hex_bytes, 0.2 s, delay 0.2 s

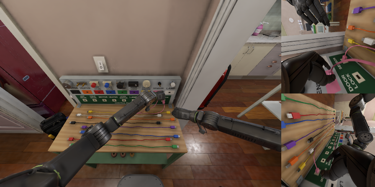R 235 526 348, 1 64 76, -100 0 1, 16, tips 13 20 104, 13 59 105, 6 37 62, -8 34 56, -18 33 50. L 131 503 471, 1 64 77, -100 0 1, 10, tips 15 -24 104, 13 -55 105, 6 -38 53, -9 -36 48, -19 -35 43. Base. Head 0 45. Camera 1462, 0 71 71, 100 0 0

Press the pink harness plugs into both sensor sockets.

800800800800800800CE88008008008008008008008008008008008008008008007FF804800800800800D858008008008007EC80080181F8298017EE8017F37F58077FC8007FF800800
